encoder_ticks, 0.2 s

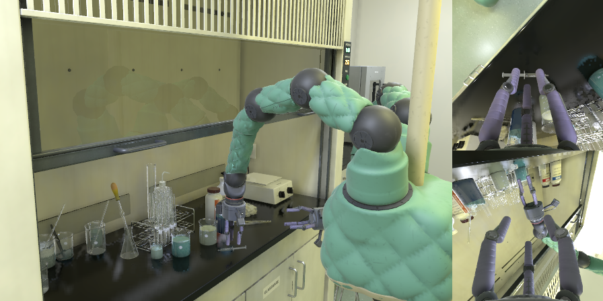R joints 55 59 44 76 -100 -76 -33, 418 -187 110, 70 72 0, -68 66 -33, 62. L joints -11 63 37 55 -36 31 29, 564 -26 52, 5 -5 -100, 24 97 -3, 32. Torso joints 416. Camera -242 1191 670, 56 -81 -19, -82 -57 1
2677,2719,2550,2913,915,1184,1676,62,1918,2768,2467,2669,1634,2397,2382,32,416

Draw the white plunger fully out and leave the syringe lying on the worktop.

2677,2719,2550,2913,916,1185,1677,62,1892,2627,2578,2774,1557,2347,2498,62,416
